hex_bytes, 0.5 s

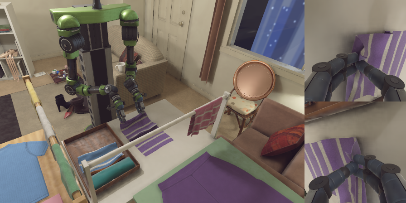R -164 934 1025, 28 89 -37, -48 46 74, 0, tips 0 -3 144, 12 5 146, -12 1 145. L -35 934 1122, 28 89 -37, 54 -46 -70, 0, tips 0 9 146, 12 -3 147, -12 -4 147. Base. Camera 1004, 3 59 80, 100 -5 0

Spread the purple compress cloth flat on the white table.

824A0F82589F7FC800FFF8008008008008008008008008008025F983374F807801FFF800800800800800800800800800800800800
